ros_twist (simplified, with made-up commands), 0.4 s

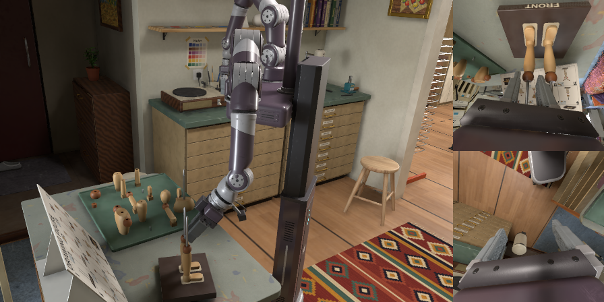R 305 -276 359, 0 0 -100, 0 100 0, 94. L 47 611 152, 54 28 -80, -40 91 5, 33. Base. Camera -376 1427 799, 34 -86 -39, -92 -38 4

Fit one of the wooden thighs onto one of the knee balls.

right_twist: {linear: {x: -0.002, y: -0.001, z: 0.000}, angular: {x: 0.00, y: 0.00, z: 0.00}}
right_gripper: {position: 0.094}
left_twist: {linear: {x: 0.016, y: -0.160, z: 0.055}, angular: {x: 0.01, y: 0.00, z: 0.01}}
left_gripper: {position: 0.053}
cmd_vel: {linear: {x: 0.000, y: 0.000}, angular: {z: 0.000}}
